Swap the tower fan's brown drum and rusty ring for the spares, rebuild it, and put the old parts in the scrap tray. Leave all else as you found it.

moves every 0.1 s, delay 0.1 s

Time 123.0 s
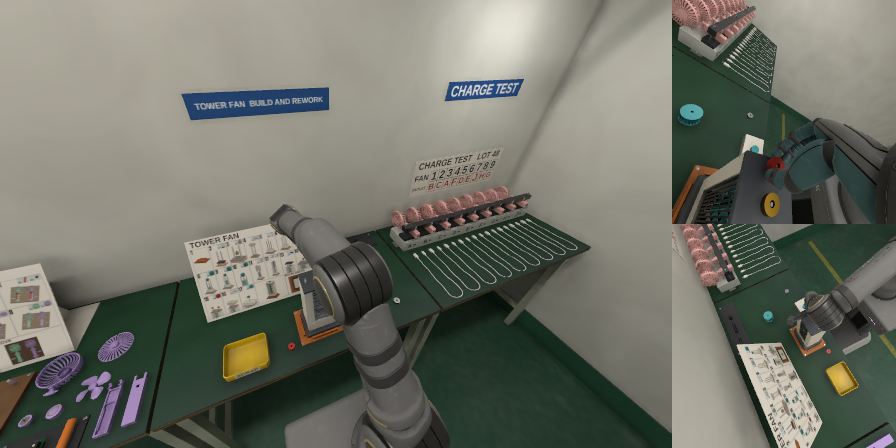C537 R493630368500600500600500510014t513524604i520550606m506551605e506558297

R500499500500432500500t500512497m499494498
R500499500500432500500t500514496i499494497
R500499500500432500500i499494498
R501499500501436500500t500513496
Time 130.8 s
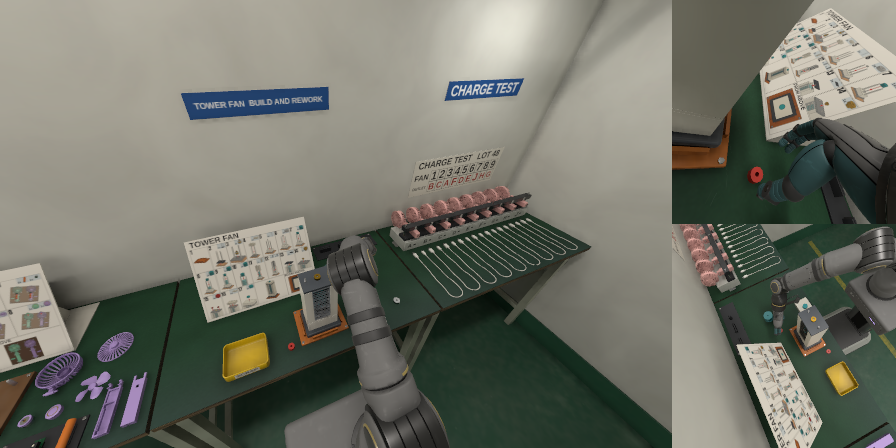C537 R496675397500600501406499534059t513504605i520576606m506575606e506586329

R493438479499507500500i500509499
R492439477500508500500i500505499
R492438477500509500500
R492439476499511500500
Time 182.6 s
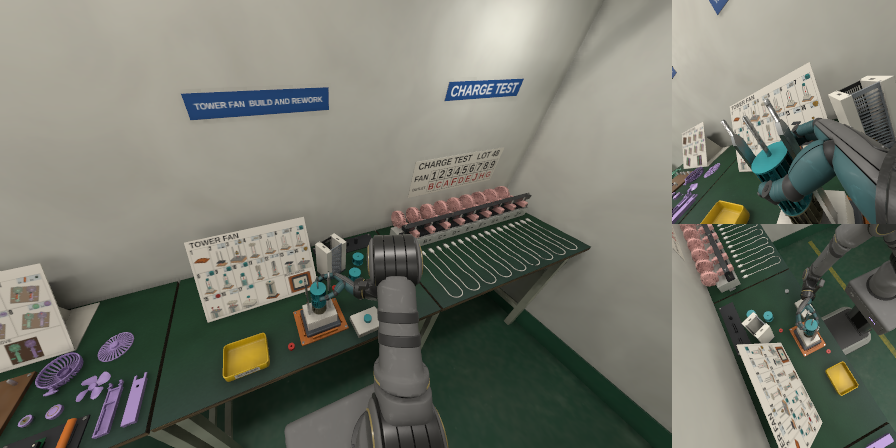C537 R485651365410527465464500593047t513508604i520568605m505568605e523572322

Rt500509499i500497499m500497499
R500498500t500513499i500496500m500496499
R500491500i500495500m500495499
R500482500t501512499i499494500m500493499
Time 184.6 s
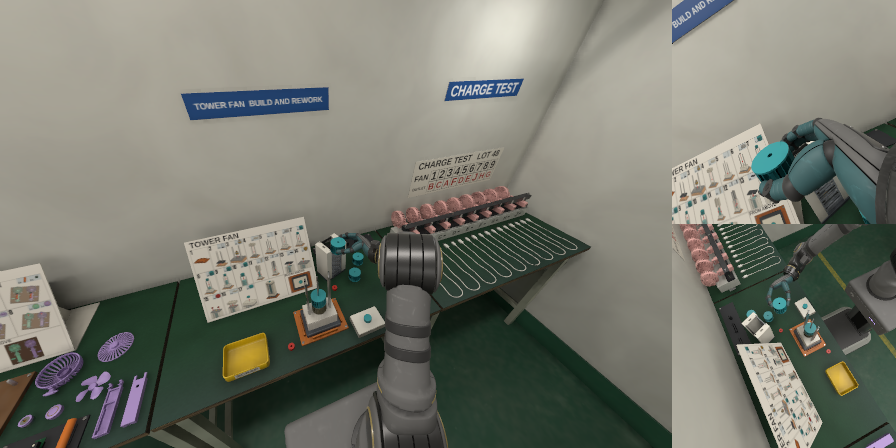C537 R502630396404527507508500600045t513510604i520567605m506567605e526564313

R530520552500524500500e497521523
R530517552500524499500
R527515548500522499500
R524517543500520499500
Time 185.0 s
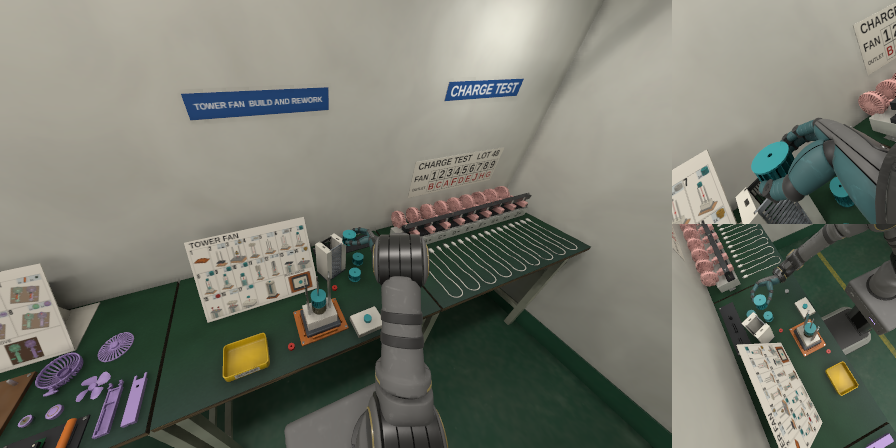C537 R514637417411528535537500593045t513510604i520567605m506567605e525573323

R521529538500517500500
R518543533500515500500
R515555529500513500500
R513561525500512500500
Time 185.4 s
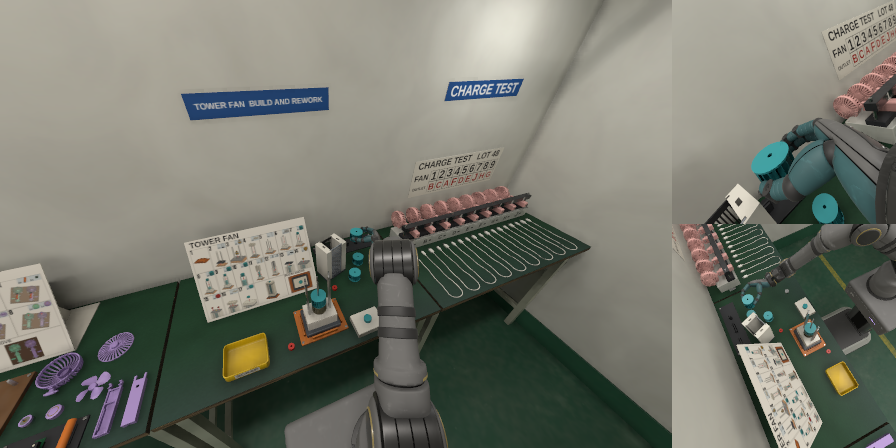C537 R521650430418528551553501585045t513510604i520567605m506567605e526585331

R511563521500511500500
R510561517500509500500
R507552511500507499500
R504540506
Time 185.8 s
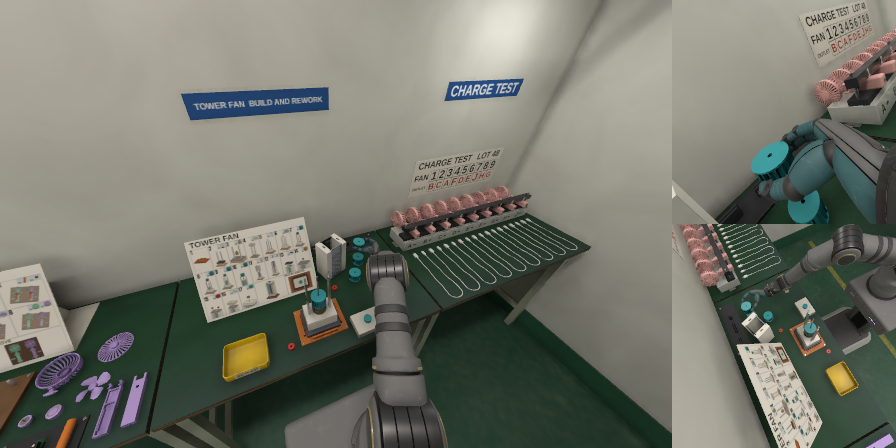C537 R524668436424527559561501579045t513510604i520567605m506567605e526599337

R502524502
R501512501
R500504500500500500500
hold
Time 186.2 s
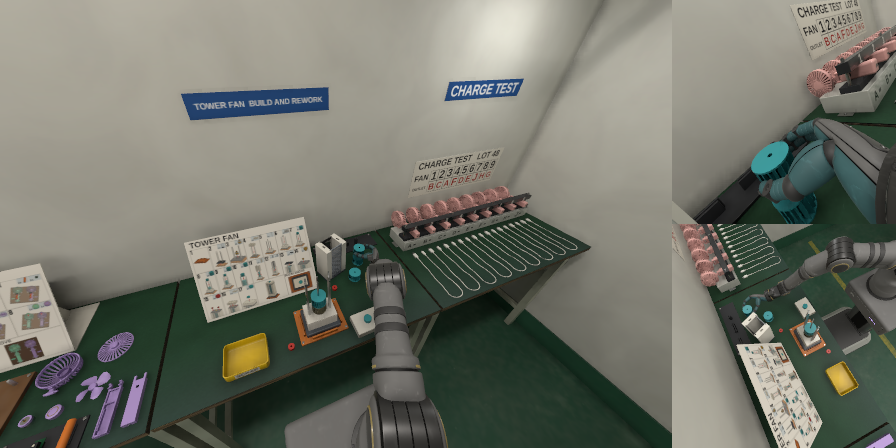C537 R525677437425528560563500578045t513510604i520567605m506567605e527608339

R500500500
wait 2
R500503499499500498500
R500506499498500496500
R500509499
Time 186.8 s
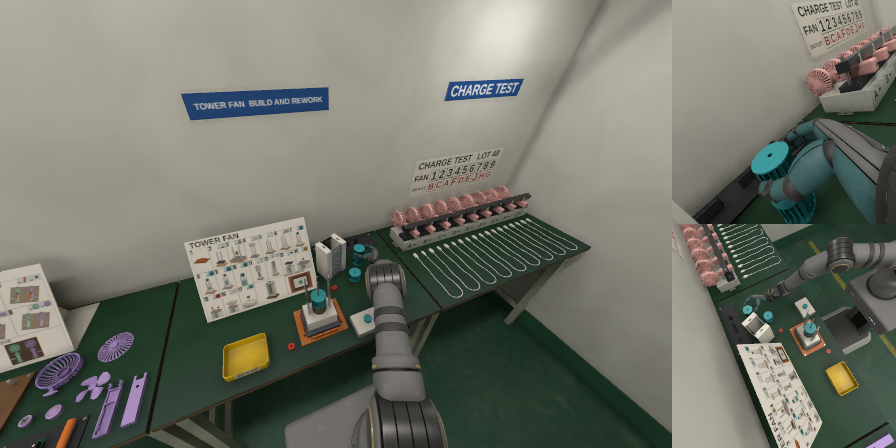C537 R525678437426530560563500578045t513510604i520567605m506567605e527608339

R500509499498500498500
hold
hold
R500501500
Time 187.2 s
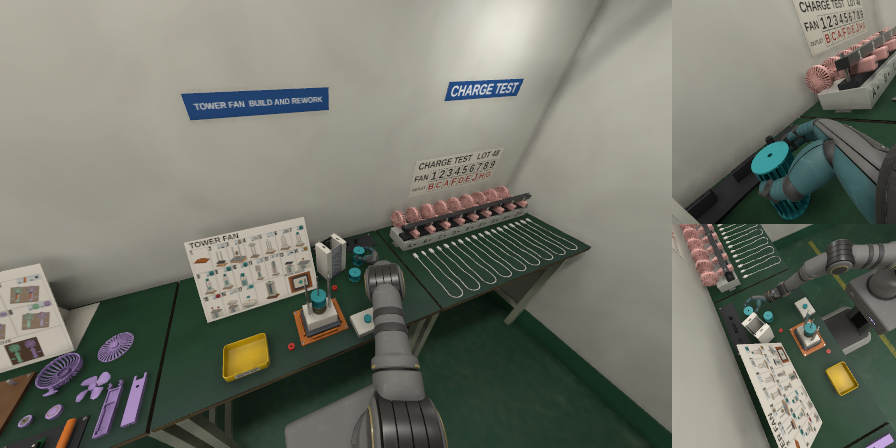C537 R525680437426532559563500578045t513510604i520567605m506567605e527609339

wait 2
Rt500509499i500496500m499496499
Rt500503500i500499500m500499500
Rt500499500i500501500m500501500
Rt500499500i500501500m500501500
Rt500498500i500502500m500502500
Rt500498500i500502500m500503500
Rt500495500i500506500m500506500
Rt499492500i500509500m500509500
Rt499494500
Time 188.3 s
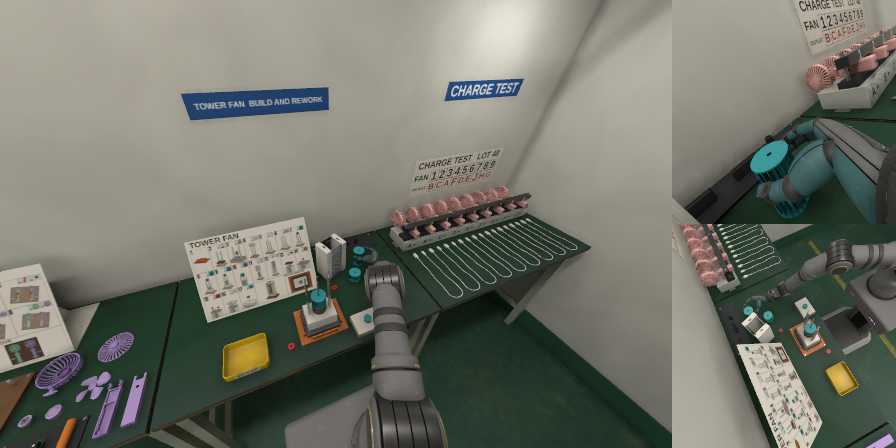C537 R525681437426532559563500578055t514505605i520572605m506573605e527610339

hold
hold
hold
R508491493t500501500
R515483487m500499500
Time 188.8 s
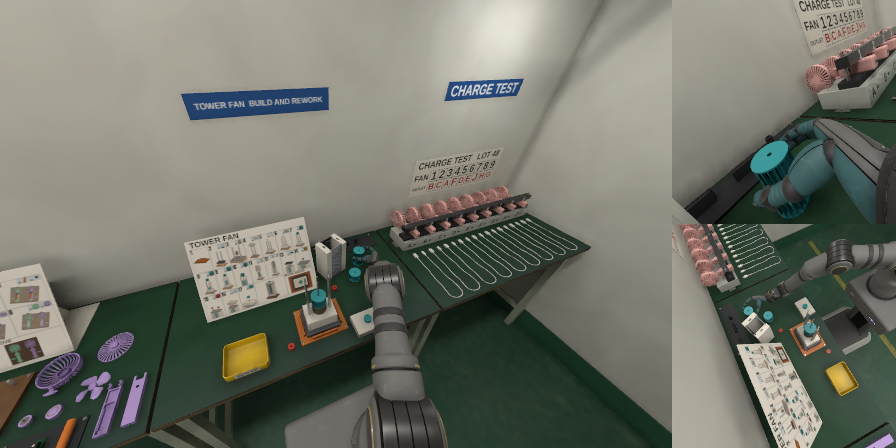C537 R525680437426532559563500578066t513500605i520578605m506578605e527610339

R518477480500497500500
R513476477500493501500
R503477474500486501500i500499500
R492477472501480501500
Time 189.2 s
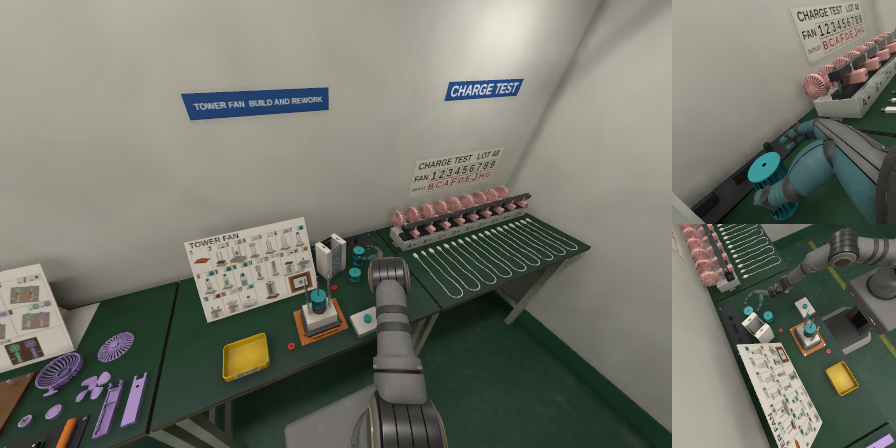C537 R530673430424532556559500581065t513501605i520578605m506578605e529600337

R484479470501475501500
R481481468500473501500
R480484465500473501500
R477487463500472501500
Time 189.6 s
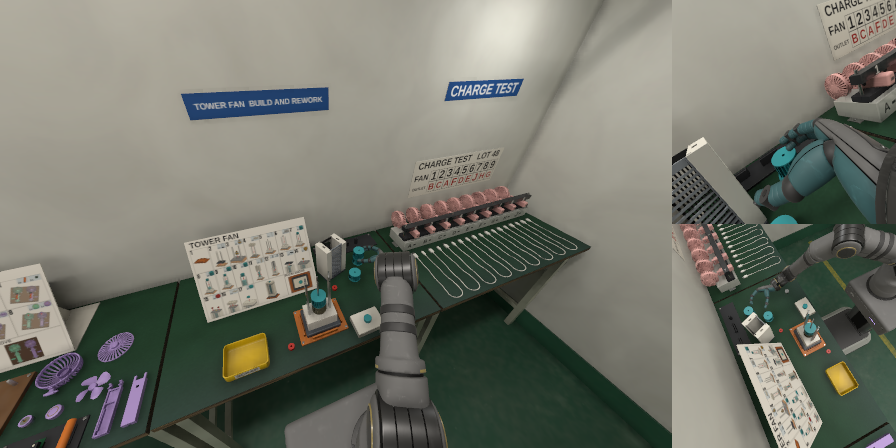C537 R524666419411531533535500594064t513501605i520577605m506577605e531594335

R475492460500472502500
R473495458500472502500
R471496454500474501500e492496499
R469494451500475501500
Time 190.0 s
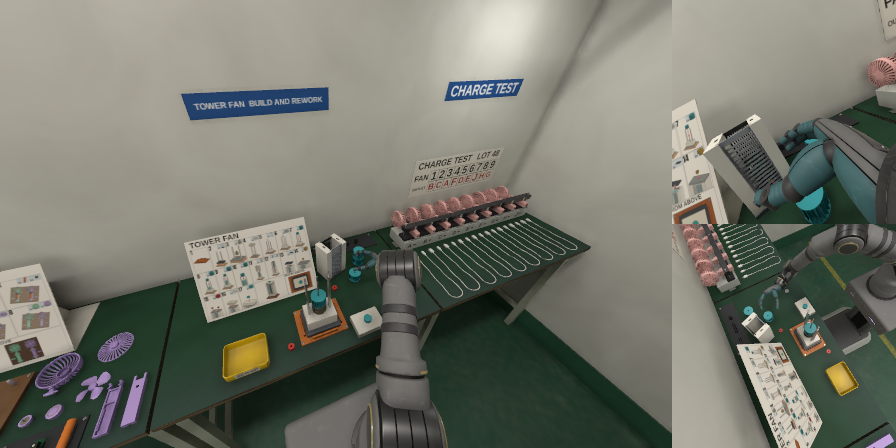C537 R517663406405530507507500600064t513501605i520577605m506577605e531593334

R467492448500477501500
R466490447500479501500
R466489446500482501500
R467489447499485501500
